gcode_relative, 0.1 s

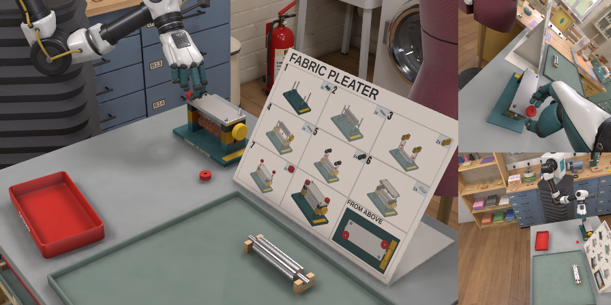R 424 -332 119, 0 1 -100, 45 -89 -1, 31, tips 15 24 124, 24 70 125, 6 70 125, -10 41 66, -21 39 60. Base. Camera 429 -1702 786, 5 85 -52, 100 -6 0

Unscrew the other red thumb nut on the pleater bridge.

G91 G1 X0.6 Y-0.3 Z-1.2 A-0.1 B-0.3 C-3.2 S21.7
M100 (thumb) 0.0 3.0 0.0
M100 (index) 0.0 -3.0 0.0
M100 (middle) 0.0 -3.0 0.0
